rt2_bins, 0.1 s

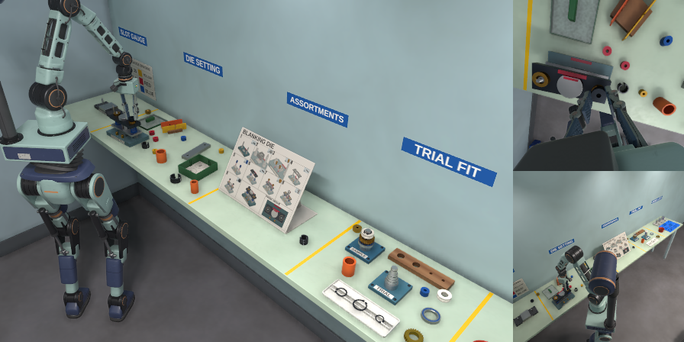R 363 -195 143, 0 0 -100, -14 -99 0, 31. Base. Camera -1578 -991 1089, 84 8 -53, 10 -100 0

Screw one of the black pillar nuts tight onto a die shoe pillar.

0 128 128 128 128 128 89 254 128 128 128
